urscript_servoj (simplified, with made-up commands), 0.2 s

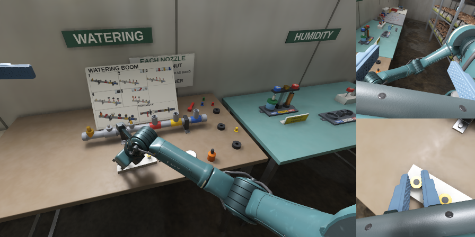R joints 40 4 -47 78 -149 66 1, 563 62 46, 43 44 -79, 72 -70 1, 18. L joints 42 28 5 116 -59 88 -23, 362 141 449, -8 -99 -7, -100 8 0, 110. Torso joints 456. Base. Camera 113 -24 548, 77 -22 -60, -28 -96 0
right: servoj([0.7060, 0.0666, -0.8223, 1.3668, -2.6011, 1.1524, 0.0114])
right: rq_move(213)
left: servoj([0.7412, 0.4944, 0.0938, 2.0177, -1.0369, 1.5347, -0.3979])
left: rq_move(0)
set_torso([0.456])
set_base([0.000, 0.000, 0.0000])

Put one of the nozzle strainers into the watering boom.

right: servoj([0.7306, 0.0710, -0.8084, 1.4067, -2.6092, 1.2084, 0.0559])
right: rq_move(216)
